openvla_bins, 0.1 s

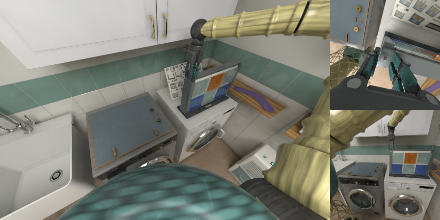R 164 -224 694, 0 67 74, 87 -37 34, 34. Base. Head -8 48. Camera 1589, 0 -67 -75

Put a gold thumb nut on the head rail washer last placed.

127 124 123 128 127 127 76 128 128 128 128 128
